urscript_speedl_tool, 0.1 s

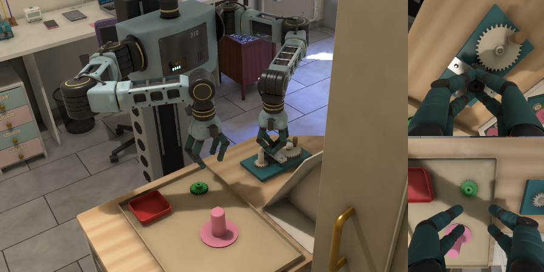R -42 730 966, 0 100 -1, 84 0 54, 39, tips 19 -27 131, 19 27 131, -19 27 131, -19 -27 131. L 153 797 1089, 0 100 0, 95 0 -31, 0, tips 19 3 129, 19 -4 129, -19 -7 130, -19 5 130. Base. Camera 862, -4 56 83, 100 7 0

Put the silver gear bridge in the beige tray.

speedl(in_tool([0.000, 0.000, 0.000, 0.00, 0.00, 0.00]), a=5) # right
rq_move(166) # right
set_thumb([0.000, 0.000, 0.000]) # right
set_index([0.000, 0.000, 0.000]) # right
set_middle([0.000, 0.000, 0.000]) # right
set_ring([0.000, 0.000, 0.000]) # right
speedl(in_tool([0.000, 0.000, 0.000, 0.00, 0.00, 0.00]), a=5) # left
rq_move(255) # left
set_thumb([0.000, 0.000, 0.000]) # left
set_index([0.000, 0.000, 0.000]) # left
set_middle([0.000, 0.000, 0.000]) # left
set_ring([0.000, 0.000, 0.000]) # left
set_base([0.000, 0.000, 0.00])
